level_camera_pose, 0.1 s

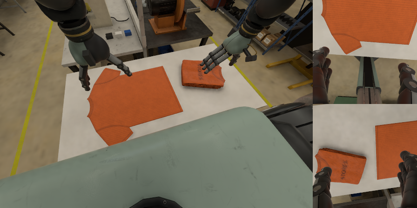R 292 356 380, -10 99 5, -96 -8 -26, 126, tips 0 -75 145, 23 74 147, 0 74 147, -23 74 147. L -174 292 251, 0 100 0, 96 0 29, 126, tips 0 76 145, 23 -74 147, 0 -74 147, -23 -74 147. Base. Camera 740, 0 90 44, 100 0 0
R573589345490599505404492474126t500500500i500500500m500500500r500500500 L457573313500600500596500529126t500500500i500500500m500500500r500500500 B500500500

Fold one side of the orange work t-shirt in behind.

R577594344487599507404489473126
